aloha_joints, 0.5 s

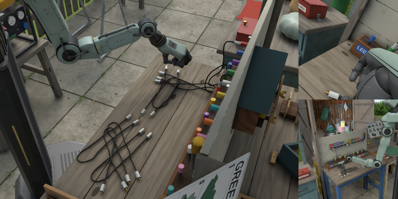R joints 1 7 98 -11 -65 31, 652 -23 65, 13 12 -98, 88 -47 6, 21, tips 22 28 129, 23 84 130, 8 53 90, -13 49 80. Torso joints 767. Base. Camera 163 -1175 980, 21 70 -68, 96 -29 0
[0.023, 0.120, 1.705, -0.189, -1.130, 0.541, 0.18, 0.022, 0.028, 0.129, 0.023, 0.084, 0.130, 0.008, 0.053, 0.090, -0.013, 0.049, 0.080, 0.767, 0.000, 0.000, 0.000]

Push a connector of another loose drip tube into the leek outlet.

[0.038, 0.107, 1.655, -0.133, -1.079, 0.540, 0.18, 0.022, 0.029, 0.129, 0.023, 0.083, 0.130, 0.008, 0.053, 0.089, -0.013, 0.049, 0.080, 0.767, 0.000, 0.000, 0.000]
